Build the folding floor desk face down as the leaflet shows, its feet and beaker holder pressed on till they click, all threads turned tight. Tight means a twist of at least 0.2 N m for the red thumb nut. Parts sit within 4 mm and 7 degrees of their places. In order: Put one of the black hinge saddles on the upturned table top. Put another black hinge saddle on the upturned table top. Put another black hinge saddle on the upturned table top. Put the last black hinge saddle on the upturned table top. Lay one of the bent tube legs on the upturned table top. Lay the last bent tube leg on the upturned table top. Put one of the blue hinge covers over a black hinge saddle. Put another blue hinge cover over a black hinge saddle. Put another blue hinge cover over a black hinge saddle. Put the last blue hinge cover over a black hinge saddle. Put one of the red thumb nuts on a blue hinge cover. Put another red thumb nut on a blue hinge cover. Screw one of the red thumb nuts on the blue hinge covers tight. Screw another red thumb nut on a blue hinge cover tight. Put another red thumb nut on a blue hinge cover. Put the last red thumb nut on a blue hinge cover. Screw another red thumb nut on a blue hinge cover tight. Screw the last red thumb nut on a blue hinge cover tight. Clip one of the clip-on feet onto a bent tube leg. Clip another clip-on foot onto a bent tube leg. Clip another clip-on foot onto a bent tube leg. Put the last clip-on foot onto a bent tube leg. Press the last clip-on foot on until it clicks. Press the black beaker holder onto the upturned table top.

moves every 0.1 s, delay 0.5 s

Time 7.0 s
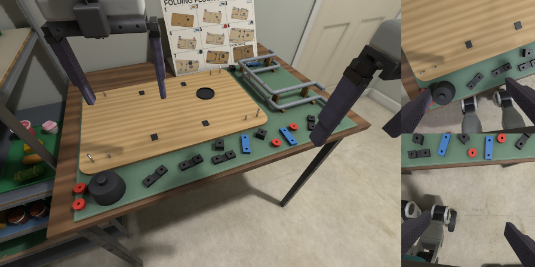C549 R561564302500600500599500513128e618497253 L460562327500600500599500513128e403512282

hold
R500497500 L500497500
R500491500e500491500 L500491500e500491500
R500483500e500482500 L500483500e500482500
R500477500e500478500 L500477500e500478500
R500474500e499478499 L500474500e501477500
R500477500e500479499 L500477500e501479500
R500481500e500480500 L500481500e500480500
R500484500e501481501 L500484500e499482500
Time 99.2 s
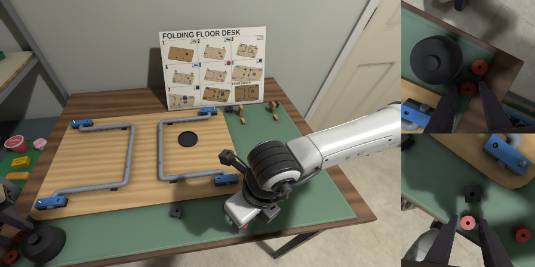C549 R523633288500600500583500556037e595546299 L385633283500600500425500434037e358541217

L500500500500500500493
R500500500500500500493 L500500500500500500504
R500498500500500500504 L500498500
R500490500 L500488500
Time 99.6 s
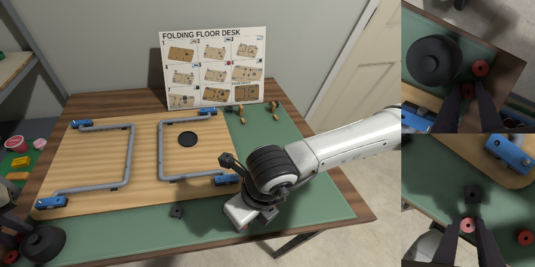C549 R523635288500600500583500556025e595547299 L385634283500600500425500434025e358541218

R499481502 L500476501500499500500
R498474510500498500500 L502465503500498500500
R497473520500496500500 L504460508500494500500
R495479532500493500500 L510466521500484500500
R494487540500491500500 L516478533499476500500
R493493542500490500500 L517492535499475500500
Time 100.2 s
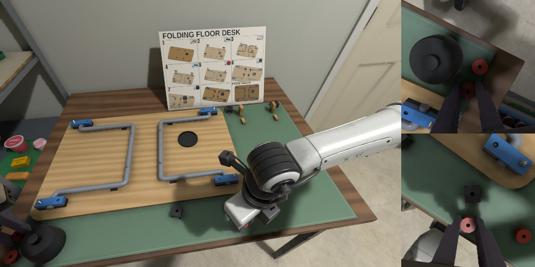C549 R523632288500600500583500555025e595546299 L385631283500600500425500433025e358541217

R493496539500490500500 L515503529500478500500
R494497533501492500500e490495505 L509511517501485500500
R495498527501494500500 L504514508501492500500
R496498521501495500500 L501509502
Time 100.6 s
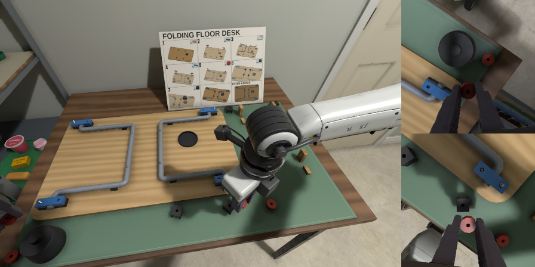C549 R521622299500600500578500562025e595540299 L388616290500600501438501421025e358539219

R497498516500496500500 L500503501
R499499508 L500500500500500500500
R500500502
R500501500501500500500
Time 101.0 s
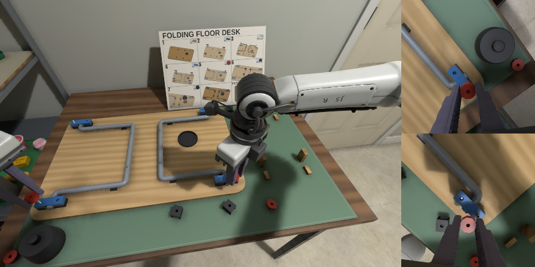C549 R519619315500600499569501572025e592537301 L394617300500600500462500407025e360538233

hold
hold
hold
R502500499 L498501500
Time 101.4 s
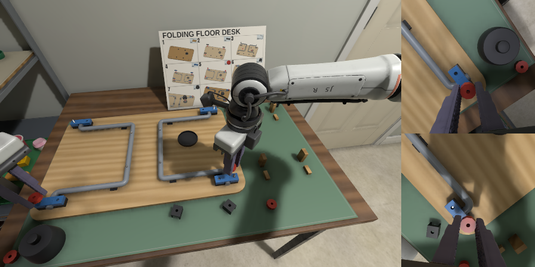C549 R518618321500600499566501575025e589537302 L394618300500600500464500407025e360539234

R503501497 L496502501
R503502497 L495503501
R503503497 L496503501
R504503497 L496503501
R504502497 L496503502
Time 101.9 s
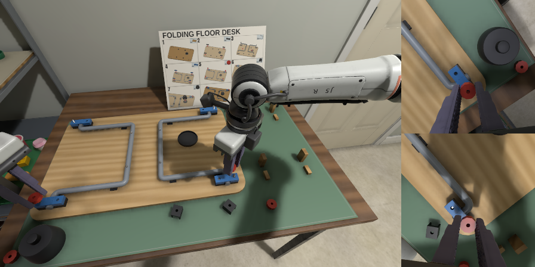C549 R518619321500600500566500575025e589537302 L394618300500600500464500407025e360539234

R503502497 L496503502
R502504498 L497504501
R501505499 L499504500
R501505499 L500505500
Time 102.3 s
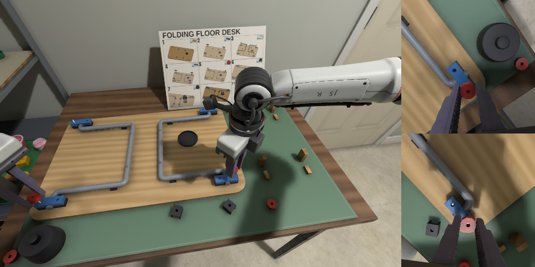C549 R519620319500600500566500575025e591538302 L392620301500600500464500407025e360539234

R500504500 L500505500
R500505500 L500505500
R500505500 L500505500
R500505500 L500504500
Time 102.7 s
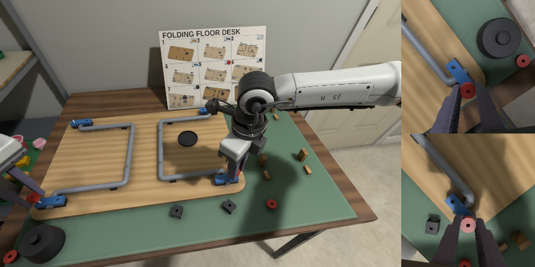C549 R520621318500600500566500575025e592538301 L390621301500600500464500407025e360540234

L500502500
L499501500
hold
hold
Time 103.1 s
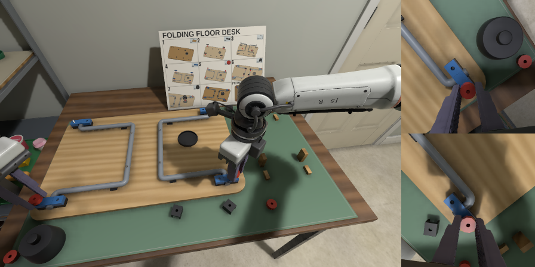C549 R521623318500600500566500575025e592539301 L391623301500600500464500407025e360540234

R500500500500523500500 L499501500500519501500
R500500500500546500500 L499501500500538501500
R500500500500553500500 L499501500500545500500
R500500500500554500500e500501500 L499501500500545500500
R500500500500554500500 L499501500501545500500e500499500
R500500500500554500500 L499501500501545500500
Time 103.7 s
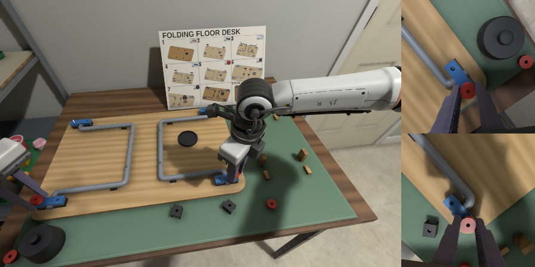C549 R520624318500600500566500575025e592540301 L391624301500600500464500407025e360540234

R500500500500554500500 L499501500500545500500
R501500500500555500500 L499501500500545500500
R501500500500555500500 L499501500500545500500
R501500500500554500500e502499499 L499501500500546500500e499497501
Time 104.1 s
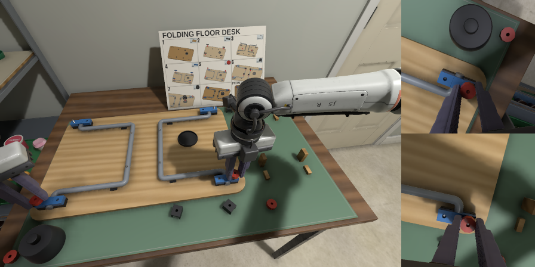C549 R520624318500600500600500510025e592541301 L391624301500600500416500445025e360541234

R501500500500554500500 L499501500500546500500
R501500500500554500500 L499501500500545500500
R501500500500554500500 L499501500500545500500
R501500500500554500500 L499501500500545500500
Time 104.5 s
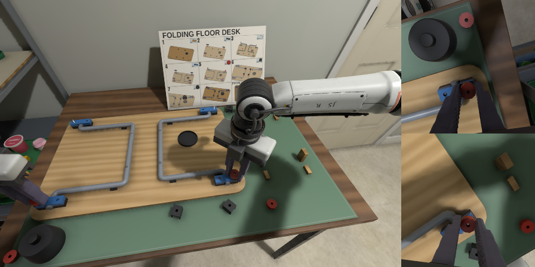C549 R520624318500600500575500434025e592542301 L391624301500600500401500511025e360541234

R501500500500555500500 L499501500500545500500
R501500500500555500500 L499501500500545500500
R501500499500554499500e500501500 L499501500500545500500e499498500
R501500499500554499500 L498501500500545500500
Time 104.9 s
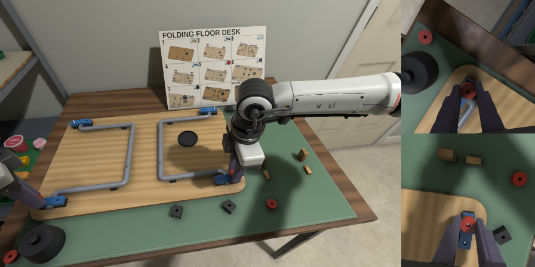C549 R520624318500600500502500400025e592543301 L391624301500600500430500572025e360540235

R501500499500554500500 L498501500500546500500
R501500499500554499500 L499501500500546500500
R501500499500554499500e500502500 L499501500500545500500
R501500499500555500500 L499501500500545500500
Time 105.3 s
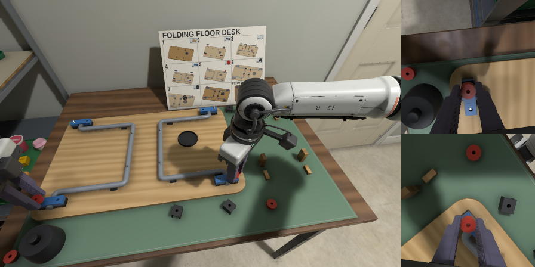C549 R520624318500600500428500431025e593545300 L391624301500600500491500600025e360540234

R501500499500554499500 L499501500500545500500e499497500
R500500499499554500500 L499501501500545500500
R500500499499554500500 L499501501500545500500
R500501499500552500510e499502500 L499501501500543500510
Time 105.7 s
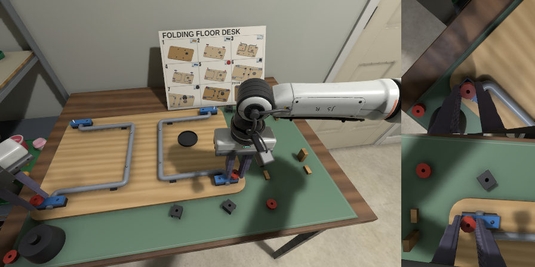C549 R520624318500600500400500506025e593547300 L391624301500600500557500582025e360540234

R500501499500538500508 L499501501500533500508
R500501499499522500500 L499501501500521500500
R500500499499510500500 L500501500500510500500
R500499501500500500500 L500500500500499500500
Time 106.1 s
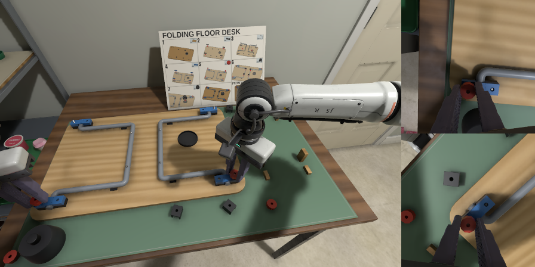C549 R520624318500600500437500577025e593548300 L391624301500600500596500528025e360540235

R500500501500478500500 L500500500500478500500
R500500500500458500500 L500500500500458500500
R500500500500450500500 L500500500500450500500e499498500
R500500500500448500500 L500500500500449500500
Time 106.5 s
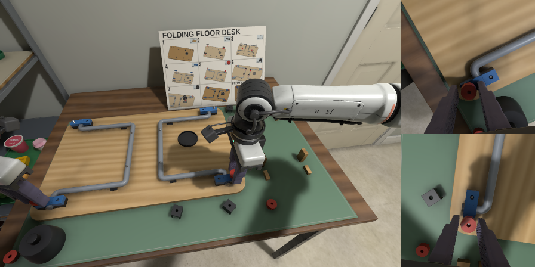C549 R521625318500600500490500599033e593549300 L390625301500600500598500478033e360540235

R499500500500448500500e500495501 L500499500500448500500
R500500500500448500500 L500500500500448500500
R500500500500448500500 L500500500500448500500
R500500500500448500500 L500500500500448500500
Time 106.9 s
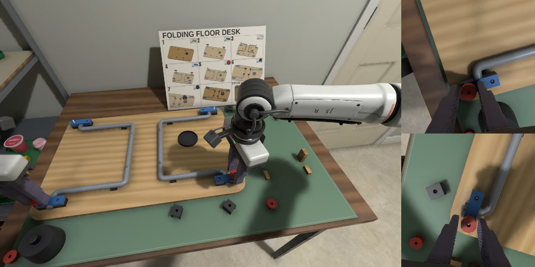C549 R521624318500600499461501592033e593549300 L390625301500600500600500509033e360540235

R500500500500448500500e499494501 L500500500500448500500
R500500500500448500500 L500500500500448500500
R500500500500448500500 L500500500500448500500
R500500500500448500500 L500500500500448500500e499497500
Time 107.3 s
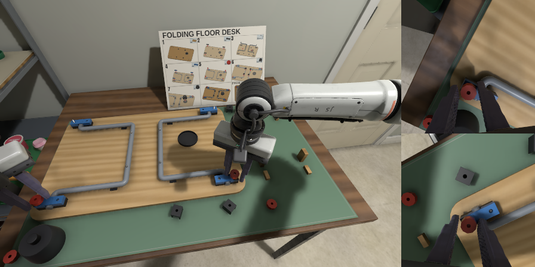C549 R521624318501600500407501537033e593547300 L390624301500600500564500577033e360540235

R500500500500448501500 L500500500500448500500
R500500500500448500500 L500500500501448500500
R500500500500449500500 L500500500500448500500
R499500500500449500500e499494501 L500500500500449500500
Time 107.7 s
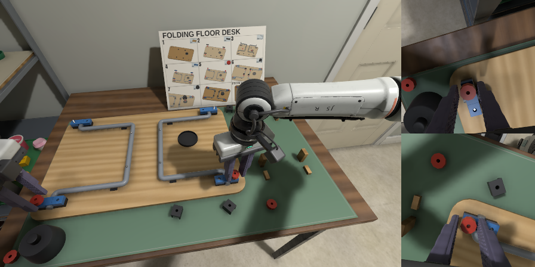C549 R521624318501600500408501460033e592545301 L390625301500600500491500600033e360540235

R500500500500448500500 L500500500500449500500
R500500500500448500500 L500500500500448500500
R500500500499448500500 L500500500500448500500
R500500500500448500500 L500500500500448500500e500498501
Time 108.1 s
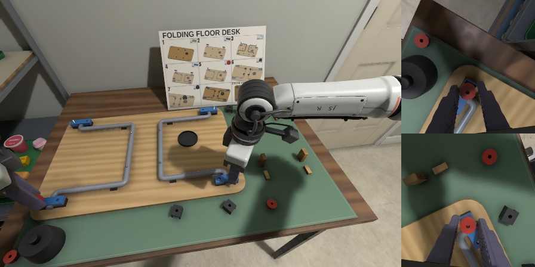C549 R521625318500600501464501407033e593544300 L390625301500600500422500563033e360540234

R500500500500448500500 L500500500500448500500
R500500500500448499500 L500500500500448500500
R500500500500448500500 L500500500500448500500
R500500500500448500500 L500500500500448500500
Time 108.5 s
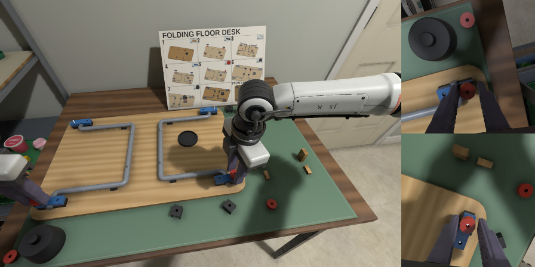C549 R520625318499600501541501409033e593543301 L390624301500600500401500490033e360541234

R501500500500448500500e498496501 L500500500500448500500
R500500500500448500500 L500500500500448500500e500498502
R499500500500449500500 L500500500500448500500
R500500500500451500487 L501500500500451500487
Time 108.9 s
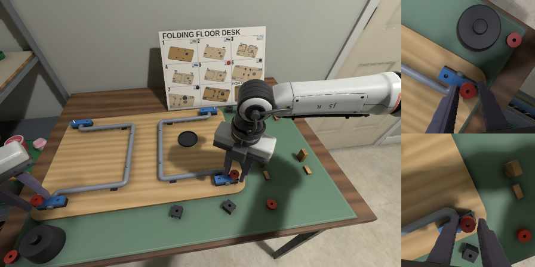C549 R520625318500600500594500465033e592542301 L390625301500600500437500422033e360541234

R501500500500463500500 L500501499499464500500
R501500500500478500500 L500500500500478500500
R500500500500490500500 L500500501500490500500
hold
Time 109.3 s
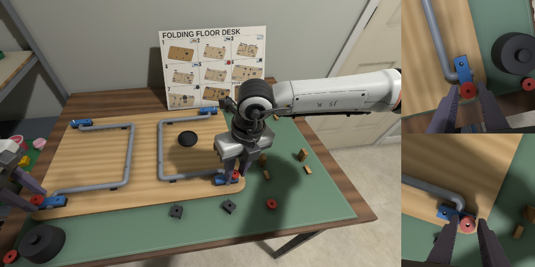C549 R520624318500600500591501542033e592541301 L390625301500600500512500401033e360541234

R500500500500500500492 L500500501500500500492
hold
hold
R500500500500522500500 L500500501500522500500
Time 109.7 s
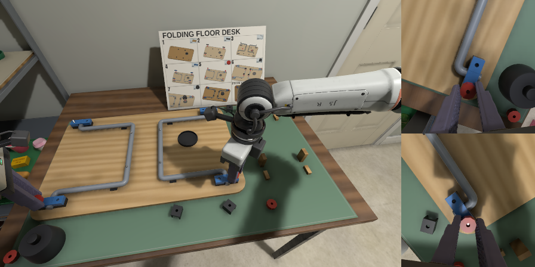C549 R520625318500600499554501584026e592540301 L390625301500600500563500422026e360541234

R500500500500544500500e500499500 L500500501500544500500
R500500500500551500500 L500500501500552500500
R500500500500552500500 L500500501500552500500e499496500
R500500500500552500500 L500500500500552500500
R500500500500552500500 L500500500500552500500
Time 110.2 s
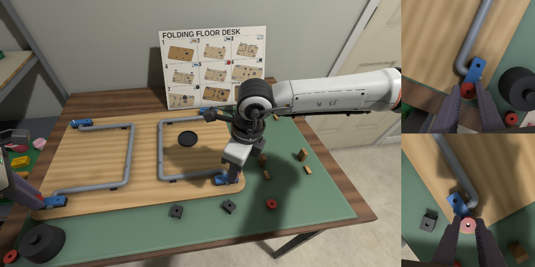C549 R521625318500600499556501583026e592540301 L390625301500600500561500421026e360541234

R500500500500552500500 L500500500500552500500
R500500500500552500500e500501500 L500500500500552500500
R501500500500552500500 L500500500500552500500
R501500500500552500500 L500500500500552500500
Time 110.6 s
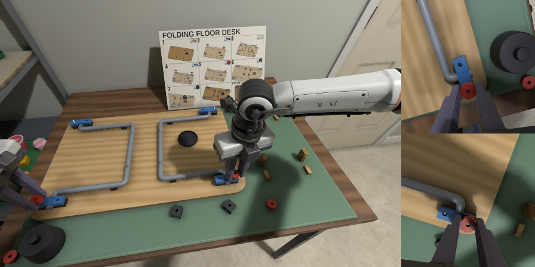C549 R520624318499600500598501520026e592541301 L390625301500600500488500401026e360540235

R501500500500552500500 L500500499500552500500
R501500500500552500500e500500500 L499500499500552500500e500498501
R501500500500552500500 L499500499500552500500
R501500500500552500500 L499500499500552500500
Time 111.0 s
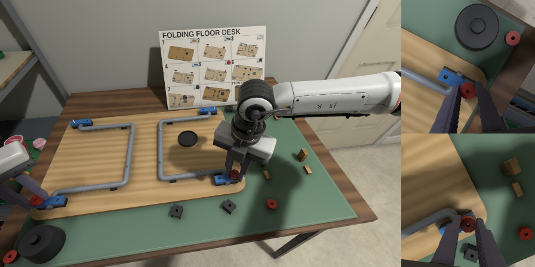C549 R520625318499600500583501444026e592542301 L391625301500600500421500439026e360541234

R501500500500552500500 L499500499500552500500
R501500500500552500500 L499500499500551500500
R501500499500552500500e500500500 L498500499500551500500
R501500499500552500500 L498500499500552500500e500498501
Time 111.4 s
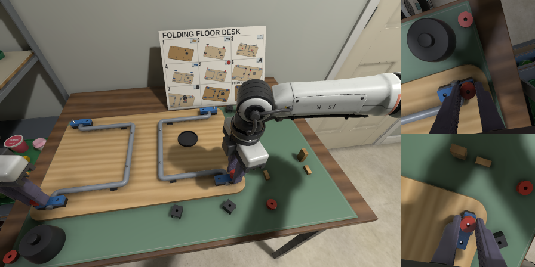C549 R520625318500600501519501402026e592543301 L391625301500600500401500513026e360540234

R501500499500552500500 L498500500500552501500
R501500499500552500500 L498500500500552501500
R501500499500552500500 L498500500500552501500
R501500499499552500500 L498500500500552501500
